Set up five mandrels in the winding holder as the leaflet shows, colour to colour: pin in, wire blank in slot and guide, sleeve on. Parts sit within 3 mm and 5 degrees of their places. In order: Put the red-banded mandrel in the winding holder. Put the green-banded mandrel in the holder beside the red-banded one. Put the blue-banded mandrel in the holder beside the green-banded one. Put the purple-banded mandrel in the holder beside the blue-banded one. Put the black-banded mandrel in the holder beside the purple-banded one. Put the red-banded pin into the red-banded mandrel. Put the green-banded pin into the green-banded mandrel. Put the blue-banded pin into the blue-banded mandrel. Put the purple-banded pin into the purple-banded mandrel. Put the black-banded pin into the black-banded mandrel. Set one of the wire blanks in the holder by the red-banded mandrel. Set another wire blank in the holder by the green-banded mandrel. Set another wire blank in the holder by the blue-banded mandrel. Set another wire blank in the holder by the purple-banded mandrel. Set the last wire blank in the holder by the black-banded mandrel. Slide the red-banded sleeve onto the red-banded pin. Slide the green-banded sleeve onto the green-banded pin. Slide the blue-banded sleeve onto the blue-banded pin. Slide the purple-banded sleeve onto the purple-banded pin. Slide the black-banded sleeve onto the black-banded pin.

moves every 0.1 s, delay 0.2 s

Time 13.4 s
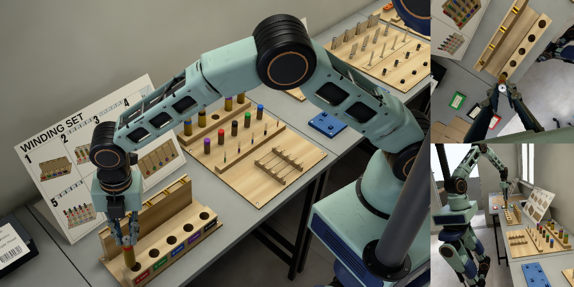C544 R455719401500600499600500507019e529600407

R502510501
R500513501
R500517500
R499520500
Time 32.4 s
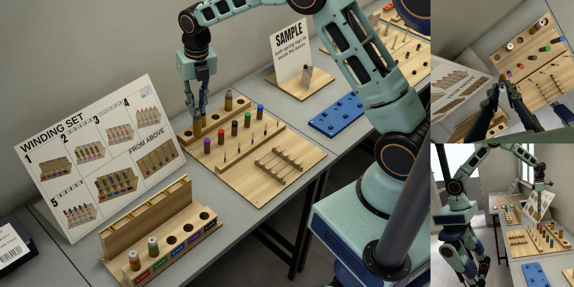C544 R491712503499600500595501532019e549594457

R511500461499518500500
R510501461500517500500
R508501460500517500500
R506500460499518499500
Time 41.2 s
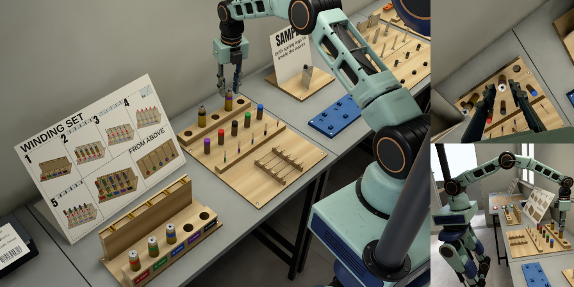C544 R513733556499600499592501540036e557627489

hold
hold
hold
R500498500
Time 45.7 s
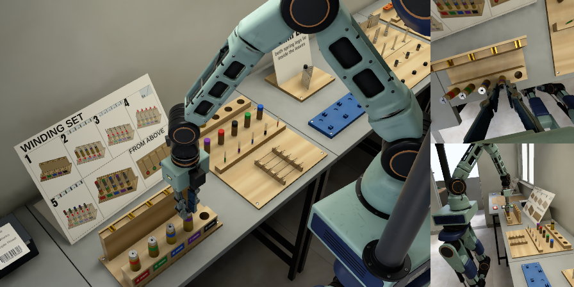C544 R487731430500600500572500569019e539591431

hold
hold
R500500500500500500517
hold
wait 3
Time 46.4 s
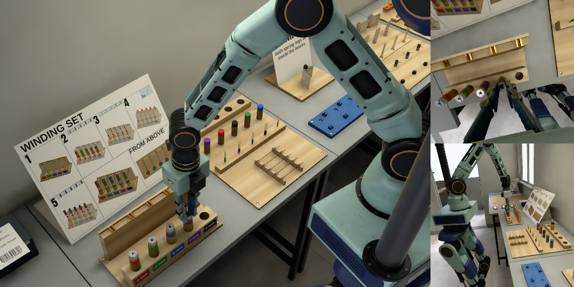C544 R487733430500600500572500569019e539591431

hold
hold
hold
R500494500
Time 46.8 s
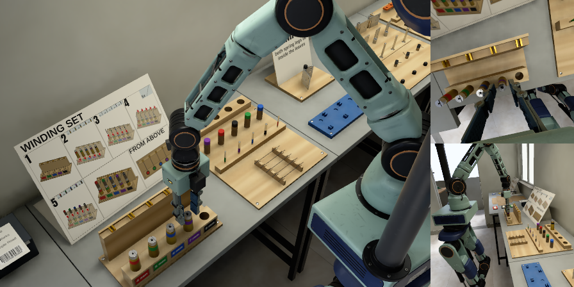C544 R487733430499600500572500569036e539591431

R500483500
R501475508500497500500
R502473524500492500500
R502479539500488500500
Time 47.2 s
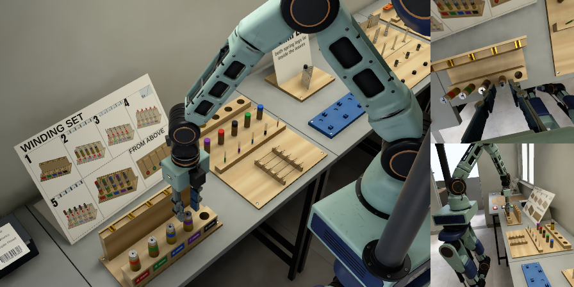C544 R487726431499600500571500571036e543588432

R502489549500486499500
R503498552500485499500
R503501554500484500500e508508533
R504501553501484500500e508509532
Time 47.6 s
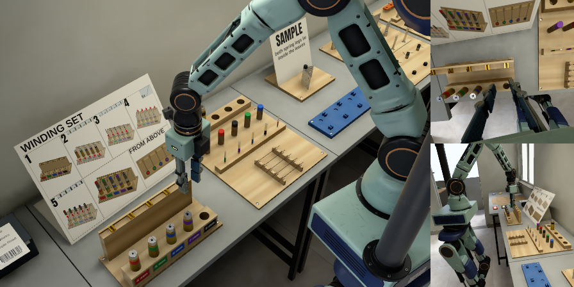C544 R488720451500600500555500584036e548587443

R504500554501484500500
R503501554501484500500
R504501554500485499500
R504500554500485500500
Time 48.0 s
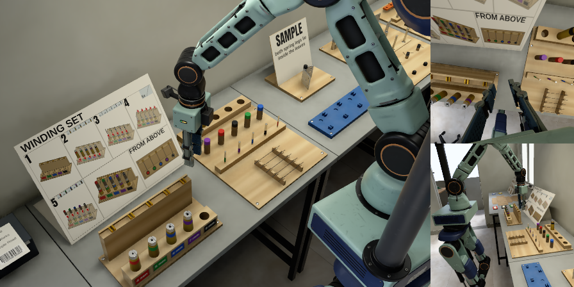C544 R489721474500600500533500595036e552592457

R503500553501484500500
R503500552501484500500
R503501553501485500500
R504501554501485500500
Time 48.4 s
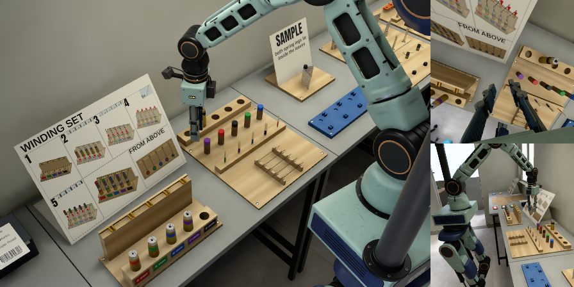C544 R490721498500600500509500600036e555599469

R503501553501484500500
R503502552501485500500
R503504551501486500500
R503508543500490500500
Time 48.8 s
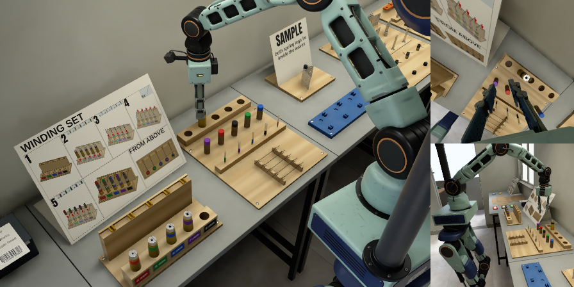C544 R491721522500600500485500599036e556610480

R502513527
R500513514501499501500
hold
hold
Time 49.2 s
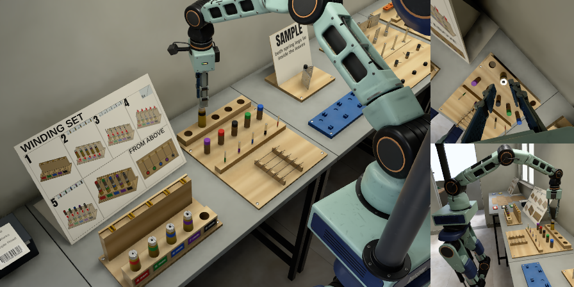C544 R491726535500600499476501597036e555621486

R500500500501500500500
R500500500
R500503499
R499510499
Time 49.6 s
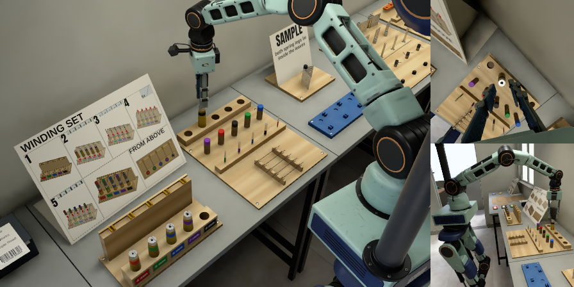C544 R492726535500600500476500597036e556621486

R499514499500500499500
R499514500
R499511500
R500507500
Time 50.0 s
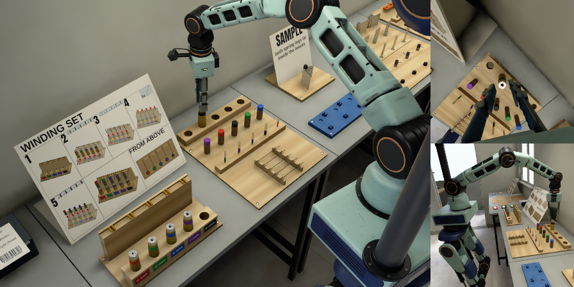C544 R491731535501600500476500597036e554624487

R500504500
hold
hold
hold
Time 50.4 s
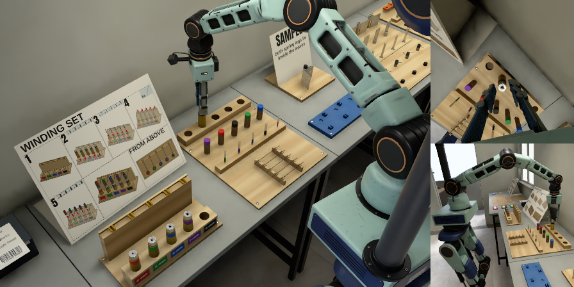C544 R491733535501600500476500597036e554625487

R500500500500500500464
hold
hold
hold
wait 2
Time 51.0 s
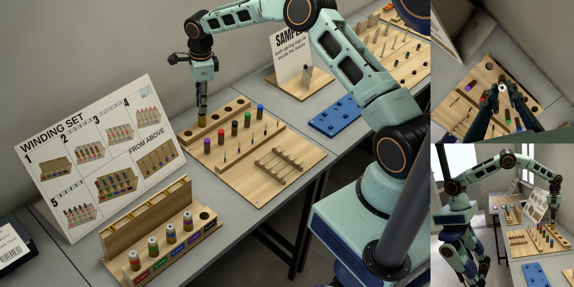C544 R491733535501600500476500597019e554625487

R500492499
R500478499
R500466495500503500500
R501461486500509500500
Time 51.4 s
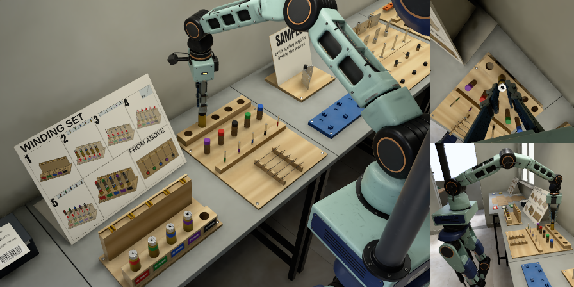C544 R491731535501600500476500597019e554622486

R501465474500514500500
R501475461500517500500
R502485454499518500500
R502492451499519500500
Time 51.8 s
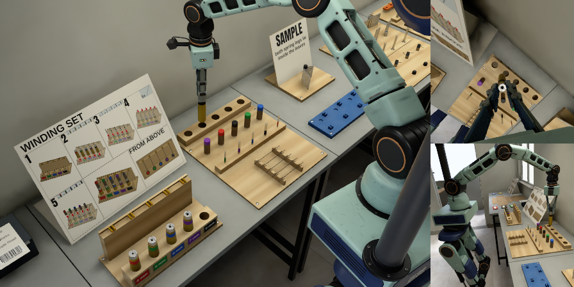C544 R492716527500600501491499600019e557607478

R502496451499519500500e502476477
R502499450499518499500e501479477
R502500450499518499500
R502501450499518500500
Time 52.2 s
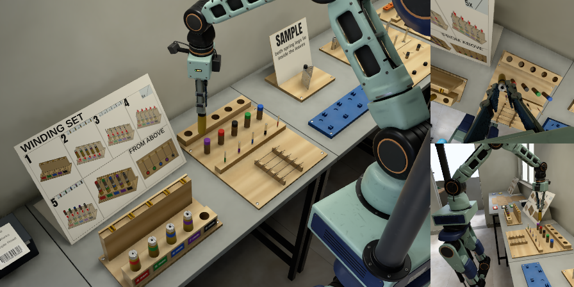C544 R493713505500600501520499598019e558595467

R502501450499518500500
R502501450500518500500
R502501451500518500500
R502501451499518500500
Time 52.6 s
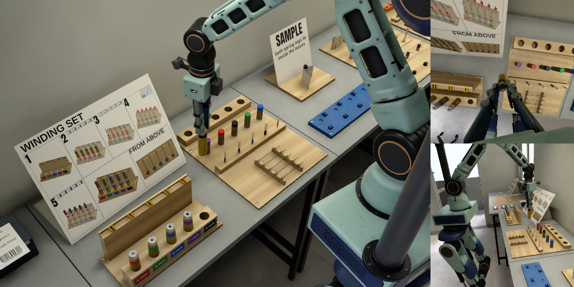C544 R494713483500600501547499588019e558587455

R502501451499518500500
R502501451499518500500
R502502451499518500500
R502505451499517500500
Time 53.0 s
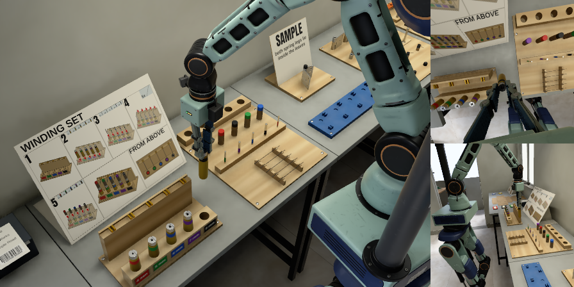C544 R496714461500600501569499572019e557582443

R502509458500512500500
R501513472500506500500
R501512487
R500506496
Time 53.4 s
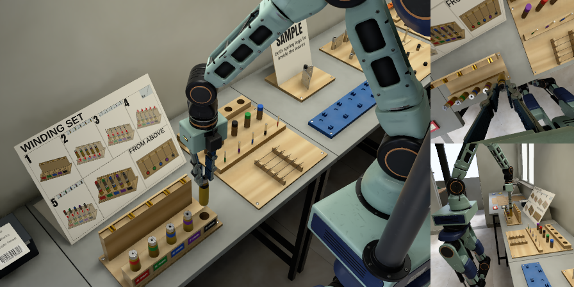C544 R497716441500600501583499556019e554581434

R500501499
hold
hold
R499503500500499499500
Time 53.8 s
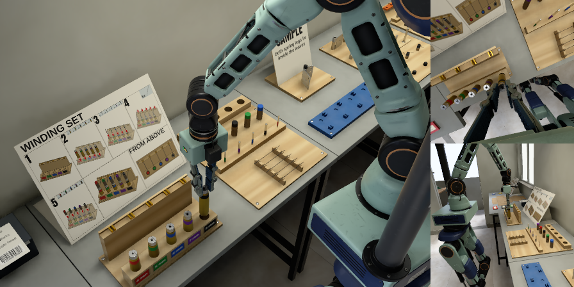C544 R497719439500600500583500555019e553582435

R499506499499499499500
R499507499
R500508500500500500500
R500513500
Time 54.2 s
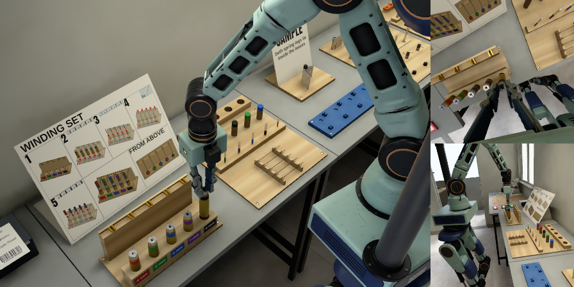C544 R497721439502600499583499556019e551583436

R500518500
R500519500
R501519500
R500514500
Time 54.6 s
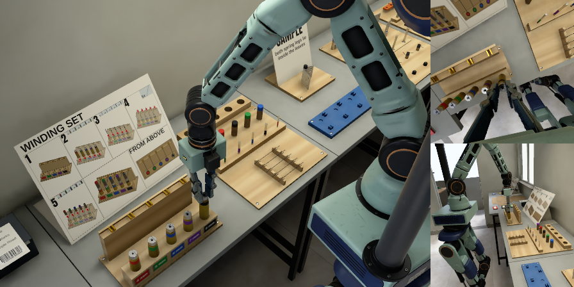C544 R497727439502600499583499556019e546587436

R500508500
R500503500
hold
hold
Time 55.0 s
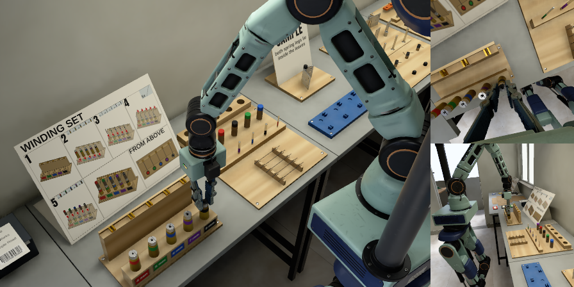C544 R497733439502600500583499556019e544589437

R500500500500500500517
hold
hold
hold
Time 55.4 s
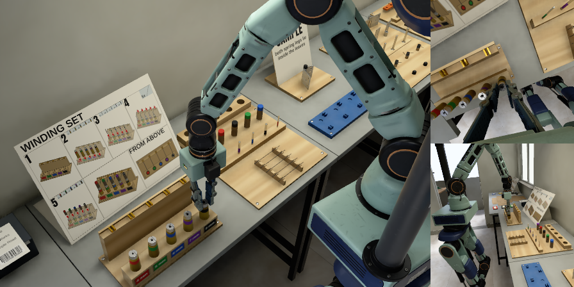C544 R497733439501600500583499556030e544589437

hold
hold
R500494500
R500483500
R505476507
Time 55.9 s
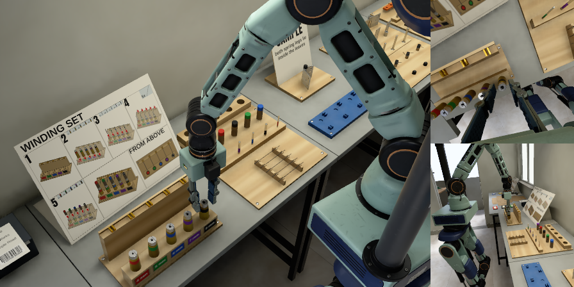C544 R497732439502600500583499556036e544588437

R512475520500499500500
R518482532500498500500
R524494539500498499500
R526502544500498500500
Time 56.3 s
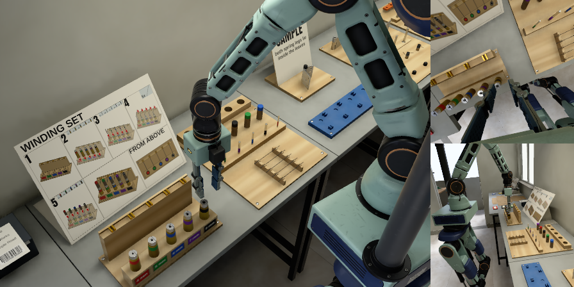C544 R501722447501600500582499557036e554582439

R526504545500497500500
R526504545
R526505544500498500500
R526505544500498500500e516504525
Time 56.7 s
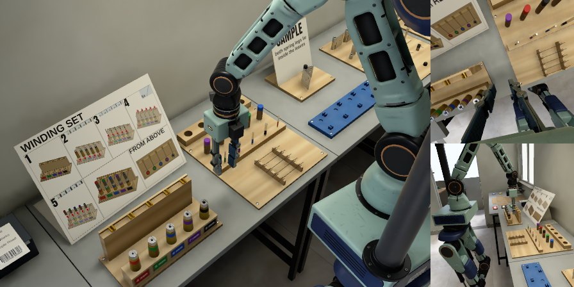C544 R512723467501600499580500560036e560582448

R527504545501498500500
R527505545501497500500
R526505543500497500500
R525504544500498500500
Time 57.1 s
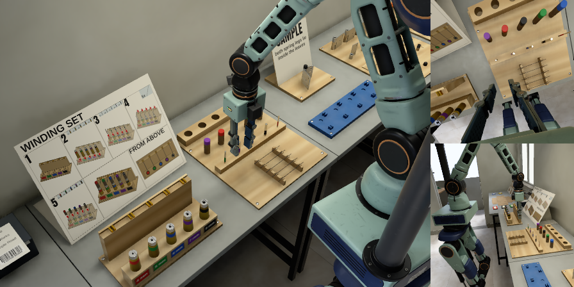C544 R524725486500600499578500563036e567584459

R526504544501498499500
R527504544501498499500
R527505544501498500500
R527505544500498500500
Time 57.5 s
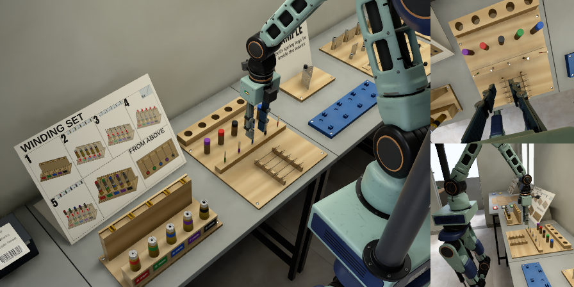C544 R535727506501600499575500566036e574588468

R526504544500497500500
R525506543
R525509541501498500500
R521512534
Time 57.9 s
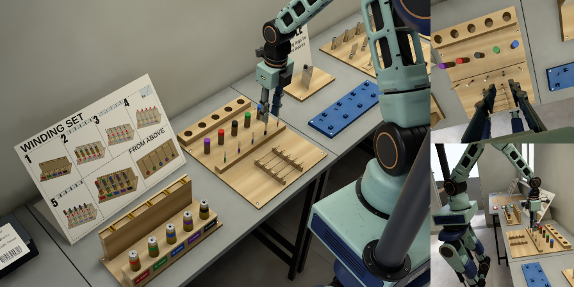C544 R546729526500600498573501568036e581595478

R513515522
R506513511
hold
hold
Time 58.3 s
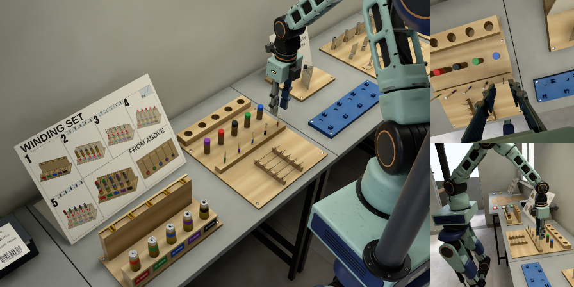C544 R552735536500600498572501569036e584602485

hold
hold
R499506500501500500484
R499512500501500501500
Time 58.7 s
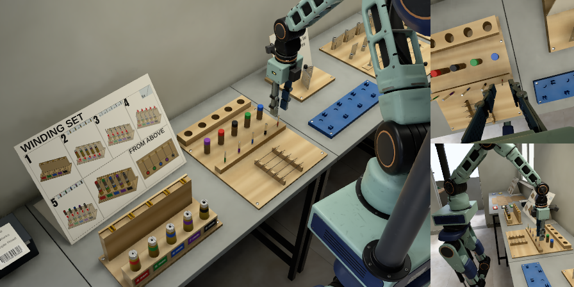C544 R552735536500600499572500569036e584602485

R500513500
R501511500
R500508500
R499505500
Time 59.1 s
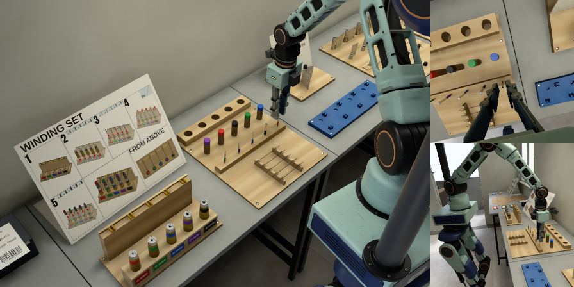C544 R552740536499600500572501569020e583604487

hold
hold
hold
R500500500500500500480
hold
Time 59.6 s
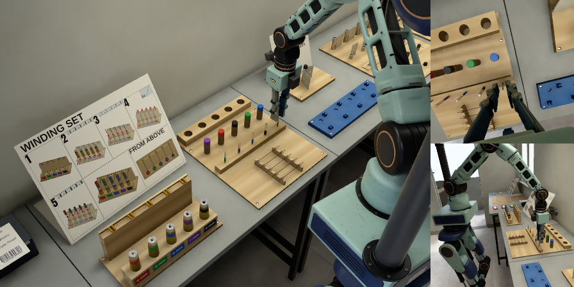C544 R552742536499600500572501569020e583605487

hold
hold
hold
hold
